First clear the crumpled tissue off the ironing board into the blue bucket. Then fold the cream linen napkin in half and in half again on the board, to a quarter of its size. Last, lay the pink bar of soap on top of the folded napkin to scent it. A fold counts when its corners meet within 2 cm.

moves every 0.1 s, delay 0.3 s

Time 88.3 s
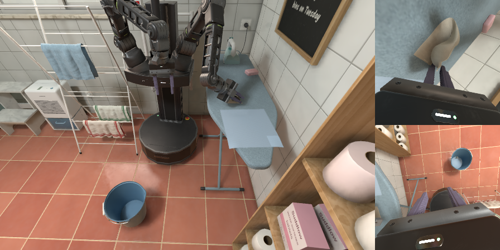C544 R467618424502599489401500489060e407534490 L570641442575562525547424546016e524536481

L495487499496498510500
L499493500494497514500
L501496500493497516500
L502495500493498516500
L503494500493498517500
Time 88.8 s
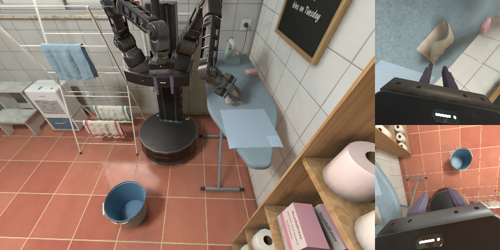C544 R467618424502599489401500489060e407534490 L565634440569568524552430549034e521531487

L503495501493497517500
L504495501493497516500
L505494501493498516500
L505494500492498517500
L504493500492497517500
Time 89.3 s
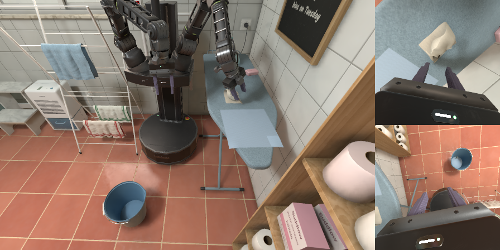C544 R467618424502599489401500489060e407534490 L567632440543589517568456559050e523527499

L504493500493497516500
L503494500494498515500
L502495501495499512500
L501496501496499508500
hold
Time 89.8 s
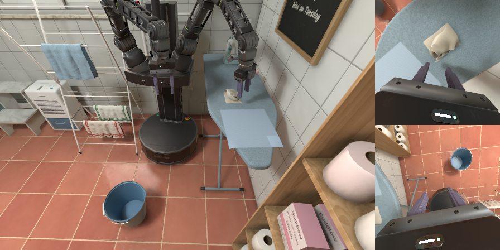C544 R467618424502599489401500489060e407534490 L570629439513599505573487567050e525526505

L499499501
hold
hold
L498499503500496500493
L496500505500492500500
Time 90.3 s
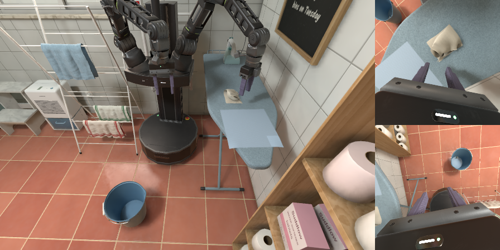C544 R467618424502599489401500489060e407534490 L570628439500600500573500568050e526527505

L494500507500488500500
L492500509500484500500
L491501511500482500493
L491501511500482500500
L491501510500482500500
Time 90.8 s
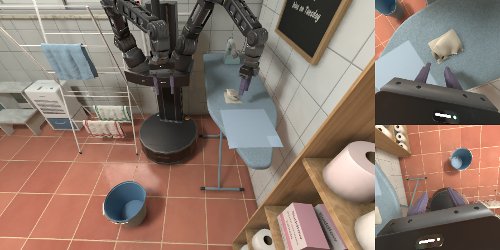C544 R467618424502599489401500489060e407534490 L569628441500600500565500576043e526526506

L490501510500482500500
L490501510500482500500
L491501510499482500500
L491501510500482500500
L491501511500482500500
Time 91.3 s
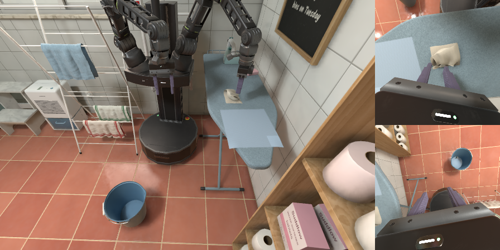C544 R467618424502599489401500489060e407534490 L564629446500600500532500595036e523524511

L491501510500482500500
L492502509500483500500
L493503507500486500500
L495504505500490500500
L497508504
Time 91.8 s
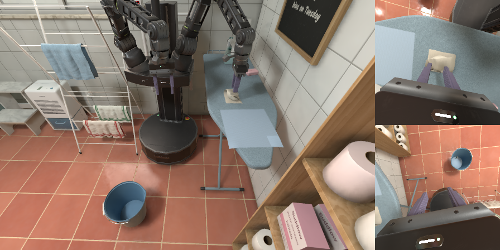C544 R467618424502599489401500489060e407534490 L560630451501600500498500600036e521523516

L498513503
L499515502
L500514501
L499514501500500500497
L499515501500500500509
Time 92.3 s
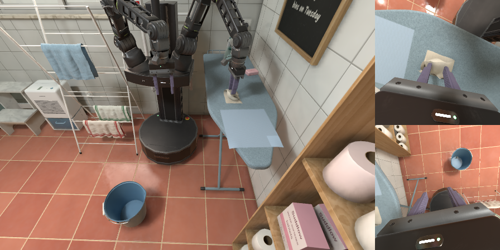C544 R467618424502599489401500489060e407534490 L558636453501600500486500599036e521523516

L499514501
L499512501
L499506501
hold
L500499501
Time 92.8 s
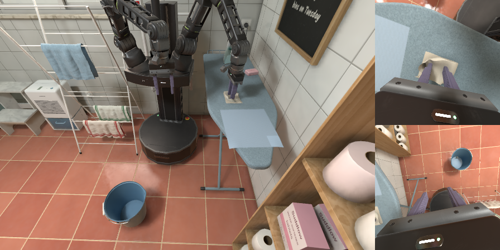C544 R467618424502599489401500489060e407534490 L558644453500600500486500599033e523524512

hold
hold
L499499501
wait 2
L499491501
L499483501
L499479501
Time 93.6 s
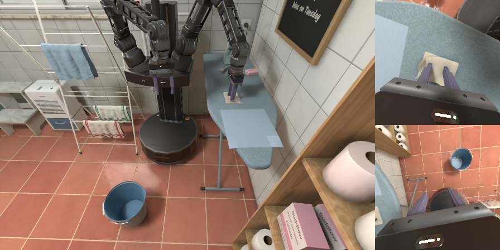C544 R467618424502599489401500489060e407534490 L558645453501600500486500599035e524525511

L501477499500500500515
L506480493
L511485486
L512491485
L511495488
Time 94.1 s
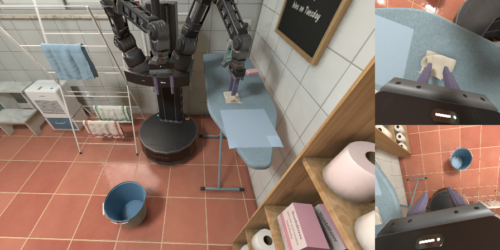C544 R467618424502599489401500489060e407534490 L559636452501600500486500599035e522523515

L506497494
L501499499
hold
hold
L505497509499499500534
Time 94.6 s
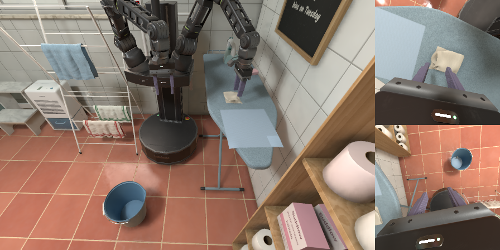C544 R467618424502599489401500489060e407534490 L564633446500600500486500599050e524525510

L511496519
L518494532500498500500
L523493541500497500500
L525493545500497500500
L526493547500497500500
L526494547500497500500
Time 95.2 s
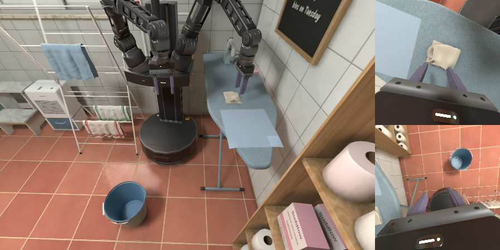C544 R467618424502599489401500489060e407534490 L569631454500600500485500599062e523524514

L526495547500497500500
L525496547501497500500
L525497548501497500500
L525498549500497499500
L524499549500497499500
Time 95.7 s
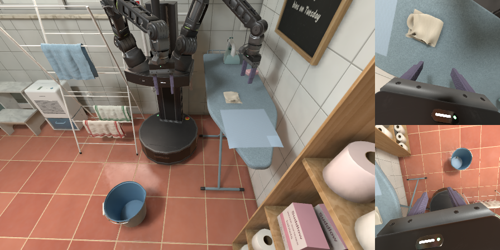C544 R467618424502599489401500489060e407534490 L583628479500600499479501598084e520522522

L523499549501497500500
L522500549501497500500
L522501547500497499500
L520502545500497499500
L515502535
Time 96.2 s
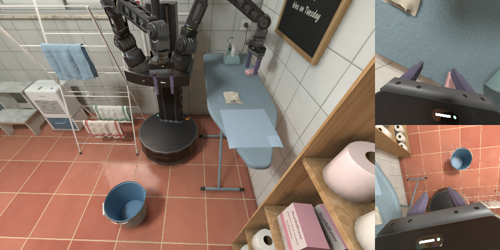C544 R467618424502599489401500489060e407534490 L597628505500600500473500596084e522523522

L510501524500499500500
L505499512
L501499504
hold
hold
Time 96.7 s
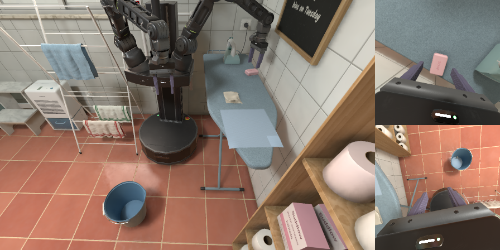C544 R467618424502599489401500489060e407534490 L606629525500600499469501595084e529527516

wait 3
L499499500
hold
L499500500
hold
hold
L499508500
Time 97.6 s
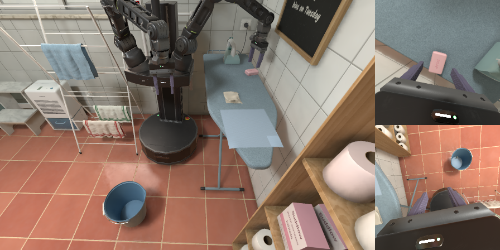C544 R467618424502599489401500489060e407534490 L607629526500600499469501595084e530527516

L499518500
L500524500e510507496
L500526501e511507501
L499523501e510506502
L499517500e508504501
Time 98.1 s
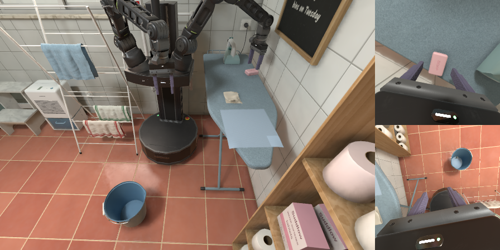C544 R467618424502599489401500489060e407534490 L607632526500600499469501595084e532528514

L499509500e504503501
hold
hold
L499499500500500500496
hold
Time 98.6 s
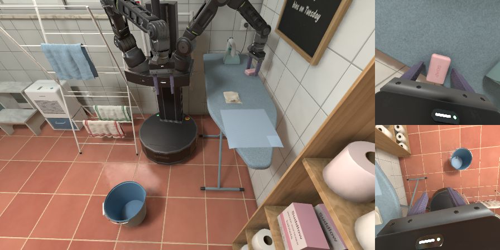C544 R467618424502599489401500489060e407534490 L607644526500600499469501595084e536531515

L499499501
hold
hold
L499499501500500500496
hold
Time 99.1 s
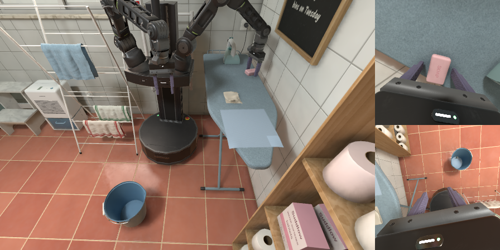C544 R467618424502599489401500489060e407535490 L607644526500600500469500595084e536531515

L500499500500500499496
hold
L499499501500500500496
L499499501
L499499501500500500496
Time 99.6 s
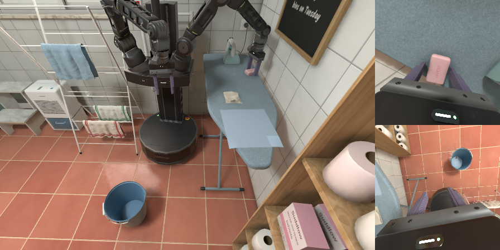C544 R467618424502599489401500489060e407535490 L607644526500600500469500595072e536531515

hold
L499499501500500500496
hold
L500499500500500500496
hold
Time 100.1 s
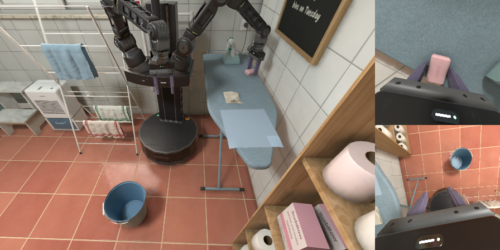C544 R467618424502599489401500489060e407535490 L607644526500600500469500595064e536531515

L499500500500500500496
hold
L499500501500500500496
hold
hold
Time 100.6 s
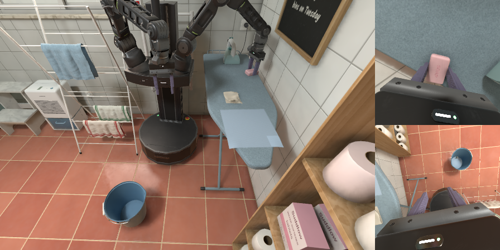C544 R467618424502599489401500489060e407535490 L607644526500600500469500595053e536531515

L499499501
L499494501
L498487501
L498479499
L497475497
L496479496
L496485497
hold
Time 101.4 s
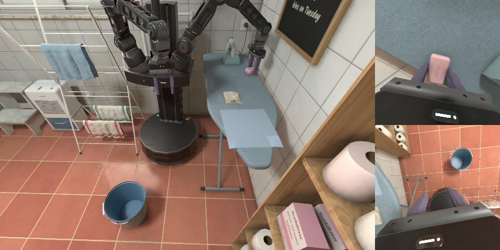C544 R467618424502599489401500489060e407535490 L607639525500600500469500595053e533529516

L499497500
hold
hold
L494497493
L488496483500502500500
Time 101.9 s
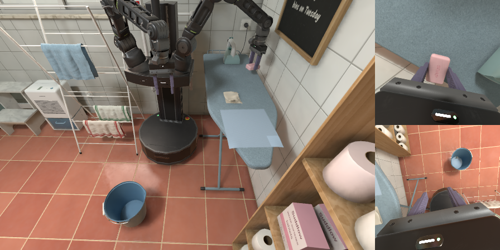C544 R467618424502599489401500489060e407535490 L606633524500600500469500595053e530527517

L480494472500503500500
L475492463500504500500
L472492459500504500500
L471493458499504500500
L470495458499505500500
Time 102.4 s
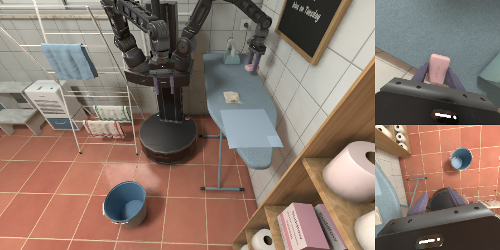C544 R467618424502599489401500489060e407535490 L601632517500600500472500596053e525525518

L469496458500505501500
L469497458500504501500
L469498458499504500500
L469499458499505500500
L469501458500505501500
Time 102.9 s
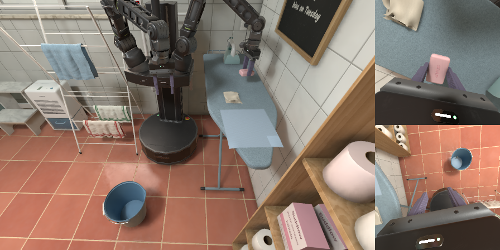C544 R467618424502599489401500489060e407535490 L585629493501600500480500598053e516521522

L469502458500504501500
L469502460499504500500
L472505465499504500500
L477509471499504500500
L486516482
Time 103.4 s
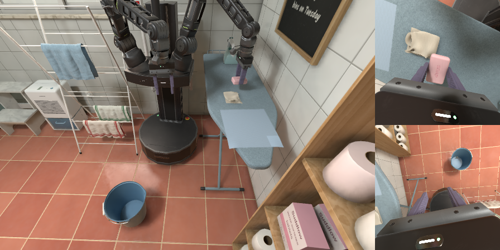C544 R467618424502599489401500489060e407535490 L569629470500600501488500599053e515521521

L494520494
L499518500
L500514501
L499511501
L499509502
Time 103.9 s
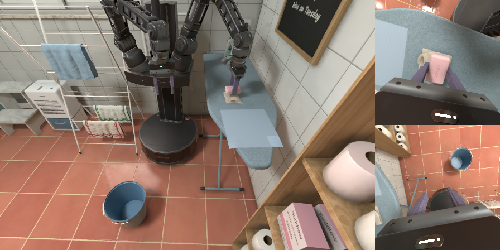C544 R467618424502599489401500489060e407535490 L559637456500600500493500600053e519522516

L500505502
hold
hold
hold
hold
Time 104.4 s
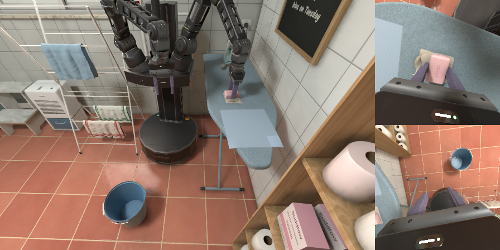C544 R467618424502599489401500489060e407535490 L559643457500600499493501600053e522524513

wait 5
L499492501
L499487502
L499487503500498500500
L499490505500496500500
L499495507500493500500
